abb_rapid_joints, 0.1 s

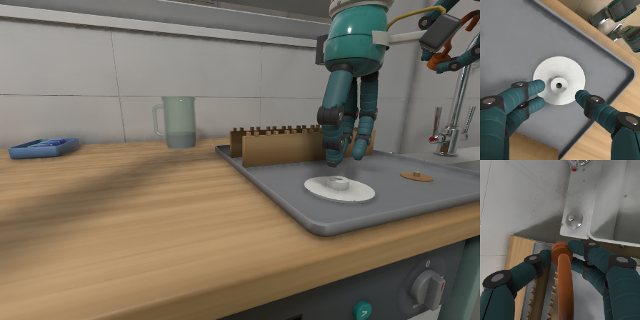R joints 103 91 -62 115 69 -75 -154, 591 -335 1080, 68 -12 -72, -68 -48 -56, 16, tips 0 -17 146, 12 17 147, -12 16 146. L joints 120 18 -75 74 98 -91 39, 460 -127 949, 0 0 -100, -74 68 0, 36, tips 0 27 146, 12 -26 147, -12 -26 146. Torso joints 420. Base. Head 0 14. Camera 195 0 1002, 97 0 -25, 0 -100 0
T_ROB_R: MoveAbsJ [102.8,91.2,-62.1,114.6,69.2,-75.5,-153.5], vmax, fine, tool0;
T_ROB_R: g_MoveTo 16.3;
T_ROB_R: Set_thumb [0.0,-16.9,145.6];
T_ROB_R: Set_index [11.5,17.1,146.7];
T_ROB_R: Set_middle [-11.5,15.8,146.3];
T_ROB_L: MoveAbsJ [120.0,18.1,-74.9,73.6,97.5,-91.3,38.8], vmax, fine, tool0;
T_ROB_L: g_MoveTo 35.5;
T_ROB_L: Set_thumb [0.0,26.9,145.8];
T_ROB_L: Set_index [11.5,-25.6,146.7];
T_ROB_L: Set_middle [-11.5,-25.8,146.4];
Set_torso [420.5];
Set_base [0.0,0.0,0.0];
Set_head [0.0,14.3];

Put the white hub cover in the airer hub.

T_ROB_R: MoveAbsJ [102.7,91.1,-62.1,114.6,69.2,-75.5,-153.4], vmax, fine, tool0;
T_ROB_R: g_MoveTo 0.9;
T_ROB_R: Set_thumb [0.0,-5.6,141.5];
T_ROB_R: Set_index [11.5,6.0,142.7];
T_ROB_R: Set_middle [-11.5,8.4,144.0];
T_ROB_L: MoveAbsJ [118.3,18.0,-77.2,74.5,96.6,-88.5,39.1], vmax, fine, tool0;
T_ROB_L: Set_thumb [0.0,27.0,145.7];
T_ROB_L: Set_index [11.5,-26.0,146.6];
T_ROB_L: Set_middle [-11.5,-25.9,146.3];
